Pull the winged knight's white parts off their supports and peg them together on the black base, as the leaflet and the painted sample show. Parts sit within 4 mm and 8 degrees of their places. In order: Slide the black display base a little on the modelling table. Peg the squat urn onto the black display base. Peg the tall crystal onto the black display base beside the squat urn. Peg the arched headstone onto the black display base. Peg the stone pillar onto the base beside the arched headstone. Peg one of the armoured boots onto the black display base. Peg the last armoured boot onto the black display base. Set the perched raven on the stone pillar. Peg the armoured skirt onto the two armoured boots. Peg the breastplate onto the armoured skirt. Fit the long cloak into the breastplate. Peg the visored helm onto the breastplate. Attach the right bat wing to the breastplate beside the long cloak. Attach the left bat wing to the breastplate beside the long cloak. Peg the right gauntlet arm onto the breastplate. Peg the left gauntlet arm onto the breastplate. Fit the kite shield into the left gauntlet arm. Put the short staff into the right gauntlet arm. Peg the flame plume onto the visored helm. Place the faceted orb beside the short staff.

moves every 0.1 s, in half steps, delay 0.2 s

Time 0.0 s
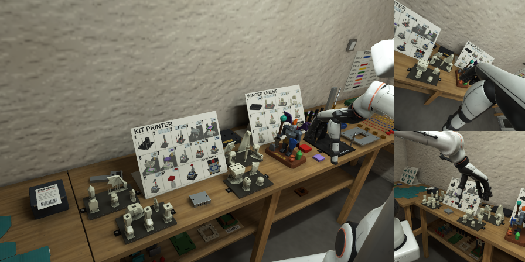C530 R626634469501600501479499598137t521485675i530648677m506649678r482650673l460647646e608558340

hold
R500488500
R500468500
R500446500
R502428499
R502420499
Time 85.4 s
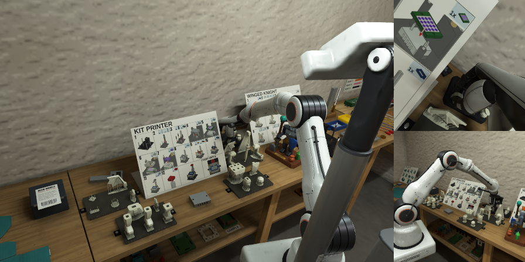C530 R548696565496600505442494581010t520550676i533581678m509582678r486561579l469559572e591589446

R501498497t500498500i500503500m500503500
Rt501492500i500508500m500508500r500498505l501498504
Ri500508500l500498504
Rt501495500r500496506l501497508
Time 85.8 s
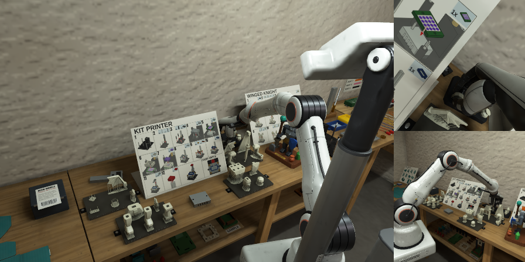C530 R548696565496600505442494581022t521545676i533587678m509588678r486559582l469558575e591589446

Rr500499507
R502494499r500499506l500500504
R502474499r500501505l500500503
R501454497t500497500i500503500m500503500r500500503
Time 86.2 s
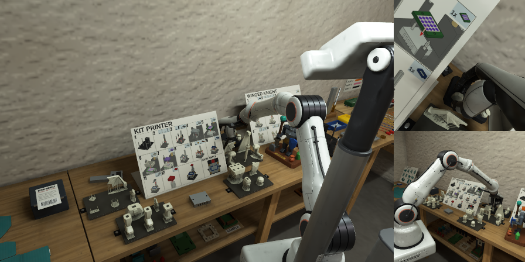C530 R548696565496600505442494581028t521542676i533591678m509591678r486557590l469556581e591589446

R501436497t500494500i500506500m500506500r500500503l501500502
R499428498l501500502
R500412500
R501400497500502500500m500501500
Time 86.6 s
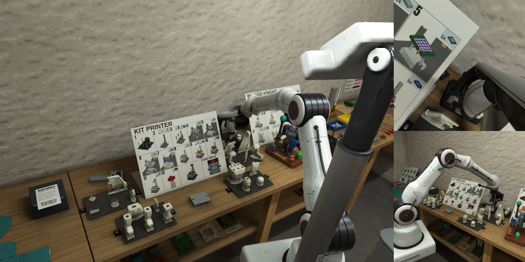C530 R548684565496600505442493581038t521537676i533596678m509596678r486557594l470556584e592585442

R502392499
R501390497
R501394497
R500392494499502498500
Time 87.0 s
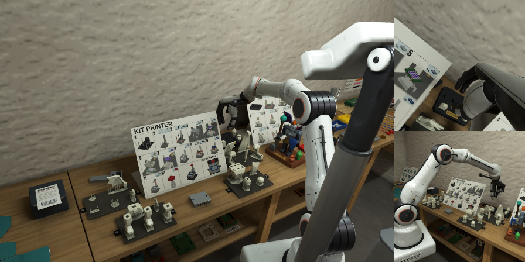C530 R548662565496600506443493582040t521536676i533597678m509597678r486557594l470556585e592581437

R498394482
R492402465
R486426439
R479450419498502501500
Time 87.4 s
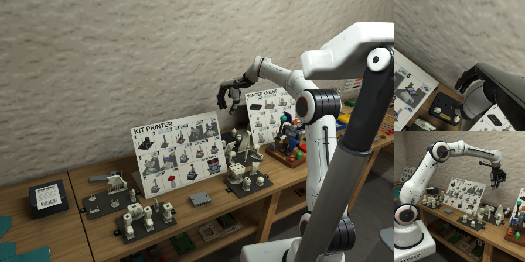C530 R546637560496600506444493582040t521536676i533597678m509597678r486557594l470556585e593577431

R475480403
R474506399
R472524400499502498500
R473530402
